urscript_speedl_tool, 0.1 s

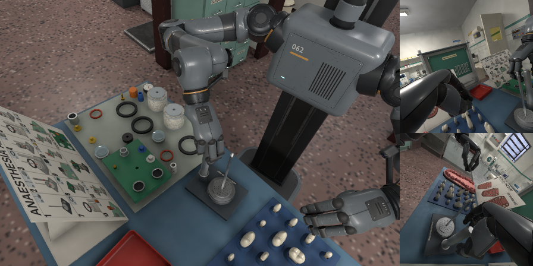R 61 540 393, 1 100 2, 36 1 -93, 46, tips 17 16 123, 26 78 125, 6 78 125, -13 41 66. L 260 487 202, -55 82 15, 77 44 46, 0, tips 16 -38 123, 24 -49 124, 6 -50 124, -13 -51 121. Base. Camera 723, 6 77 63, 100 -7 0

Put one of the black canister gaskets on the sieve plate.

speedl(in_tool([-0.005, -0.009, -0.148, 0.00, 0.00, 0.00]), a=5) # right
rq_move(132) # right
set_thumb([0.000, 0.000, 0.000]) # right
set_index([0.000, 0.000, 0.000]) # right
set_middle([0.000, 0.000, 0.000]) # right
set_ring([0.000, 0.000, 0.000]) # right
speedl(in_tool([0.000, 0.000, 0.000, 0.00, 0.00, 0.00]), a=5) # left
rq_move(255) # left
set_thumb([0.000, 0.000, 0.000]) # left
set_index([0.000, 0.000, 0.000]) # left
set_middle([0.000, 0.000, 0.000]) # left
set_ring([0.000, 0.000, 0.000]) # left
set_base([0.000, 0.000, 0.00])
